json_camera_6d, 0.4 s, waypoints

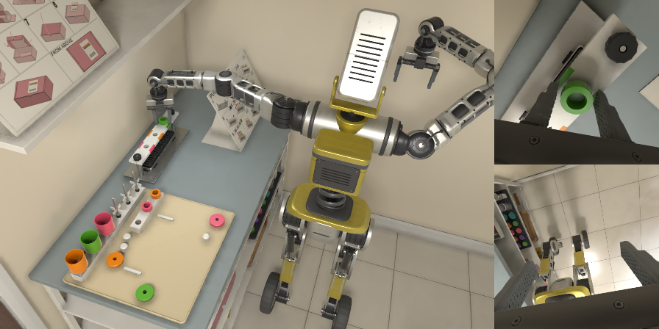R 606 -305 1526, -2 72 70, 94 25 -23, 110. L -363 -193 1799, -2 72 70, 99 -8 11, 48. Base. Camera 1250, 2 -72 -70
{"right": {"position": [0.606, -0.305, 1.526], "rotation": [0.343, -0.651, 0.677, 0.939, 0.253, -0.233], "gripper": 0.110}, "left": {"position": [-0.363, -0.193, 1.799], "rotation": [-0.133, -0.691, 0.711, 0.991, -0.081, 0.106], "gripper": 0.048}, "base": [0.000, 0.000, 0.000]}

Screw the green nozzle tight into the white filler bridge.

{"right": {"position": [0.606, -0.305, 1.526], "rotation": [0.343, -0.651, 0.677, 0.939, 0.253, -0.232], "gripper": 0.110}, "left": {"position": [-0.363, -0.192, 1.798], "rotation": [-0.855, -0.372, 0.362, 0.518, -0.593, 0.617], "gripper": 0.048}, "base": [0.000, 0.000, 0.000]}
